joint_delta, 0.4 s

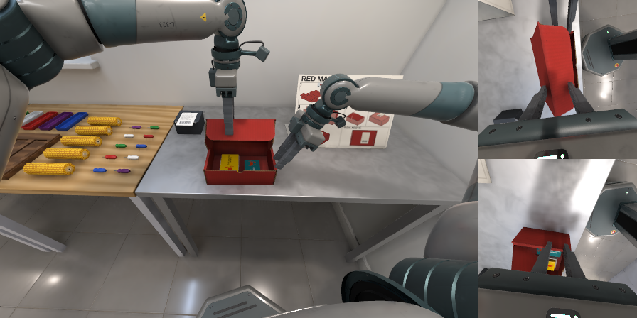R joints 109 68 -103 128 105 -67 -17, 481 -255 88, 11 38 -92, -97 26 0, 31. L joints 116 1 -97 79 -64 89 -29, 566 -107 204, 0 0 -100, -96 27 0, 56. Torso joints 616. Base. Camera 131 -22 486, 69 -18 -70, -26 -97 0

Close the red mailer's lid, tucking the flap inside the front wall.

R495494493498486498508501 L532550449776295333738494 T499 B500500500
